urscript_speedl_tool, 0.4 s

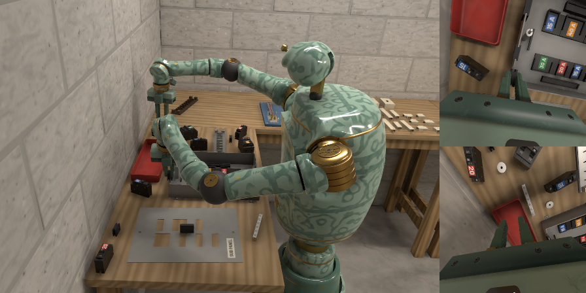R -221 648 1468, -1 100 -1, 97 1 -24, 24. L -151 713 1125, 0 97 26, 100 0 0, 11. Base. Camera 1661, 2 47 88, 100 -4 0

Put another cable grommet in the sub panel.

speedl(in_tool([0.000, 0.000, 0.000, 0.00, 0.00, 0.00]), a=5) # right
rq_move(200) # right
speedl(in_tool([0.001, 0.000, 0.024, 0.00, 0.00, 0.00]), a=5) # left
rq_move(255) # left
set_base([0.000, 0.000, 0.000])
